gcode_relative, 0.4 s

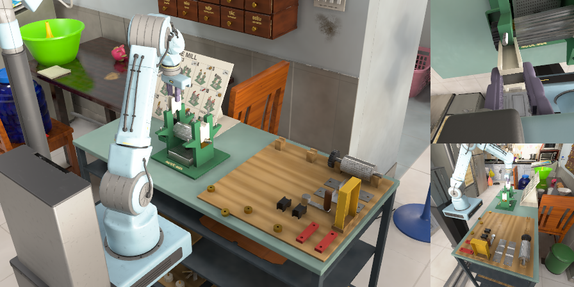R 493 260 229, 0 6 -100, -2 -100 -6, 24. Base. Camera -562 -864 955, 64 57 -52, 65 -76 -3

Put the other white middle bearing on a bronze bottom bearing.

G91 G1 X-0.2 Y2.6 Z-45.7 A-2.5 B0.1 C0.0 S0.0
